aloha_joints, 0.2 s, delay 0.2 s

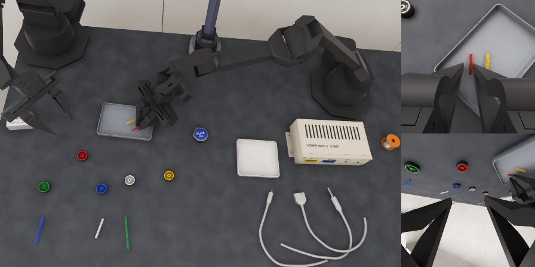R joints 2 -9 138 70 44 -107, 382 -325 114, 38 67 -64, -86 51 2, 50. L joints 73 54 50 -21 49 -146, 304 -150 16, 40 -37 -84, -74 -67 -5, 14. Camera 695 -54 844, -43 8 -90, -11 98 14
[1.279, 0.936, 0.873, -0.369, 0.855, -2.542, 0.21, 0.038, -0.159, 2.414, 1.220, 0.765, -1.875, 0.75]

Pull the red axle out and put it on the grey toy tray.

[1.279, 0.896, 0.889, -0.360, 0.881, -2.558, 0.44, 0.038, -0.160, 2.415, 1.218, 0.766, -1.875, 0.75]
